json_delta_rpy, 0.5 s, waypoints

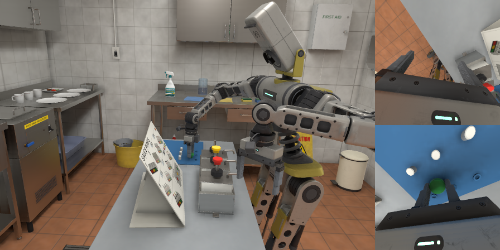R 377 -329 26, 0 0 -100, -49 -87 0, 36. L 310 380 233, 1 0 -100, 55 -84 0, 110. Base. Camera 629 1033 607, -16 -94 -29, -99 16 2

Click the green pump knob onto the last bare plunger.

{"right": {"position": {"x": -23.4, "y": 76.2, "z": 135.1}, "rotation": {"roll": 0.1, "pitch": 0.0, "yaw": 0.8}, "grip": 0.28}, "left": {"position": {"x": -0.1, "y": -0.2, "z": 0.2}}, "base": {"forward": -0.1, "left": 0.0, "turn_left": 0.0}}
